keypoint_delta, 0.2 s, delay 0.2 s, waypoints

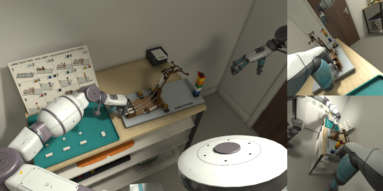R 605 792 903, -1 100 0, -100 -1 -1, 119, tips 21 -14 152, 30 130 154, 6 130 155. L -81 964 728, 16 98 7, -91 18 -39, 0, tips 30 -55 100, 26 -56 152, 9 -55 93. Base. Camera 1015, 3 75 67, 100 -4 0

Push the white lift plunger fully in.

R501500500t500500500i500500500m500500500 L495499498500500500500500500t500500500i498489504m500500500 B500500500
